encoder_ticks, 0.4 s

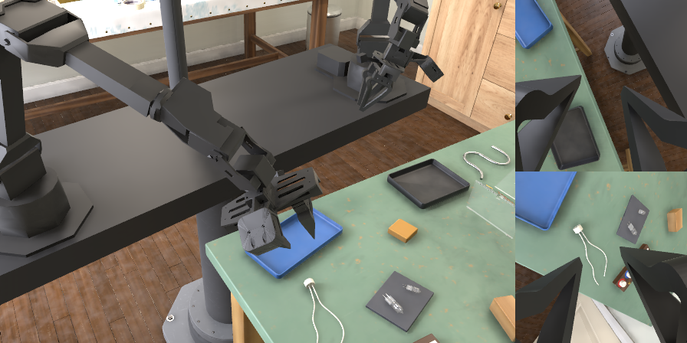R joints 30 18 95 19 41 55, 485 -170 138, 29 42 -86, 51 70 50, 40. L joints 40 -5 118 26 58 73, 279 190 164, -9 -40 -91, -72 66 -22, 42. Camera 856 -525 650, -64 48 -60, 60 80 0
2394,2249,3124,2263,2519,2675,40,2501,1989,3388,2340,2712,2877,42

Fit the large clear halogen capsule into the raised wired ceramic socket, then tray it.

2451,2364,2981,2116,2545,2675,36,2524,2034,3351,2264,2730,2804,39
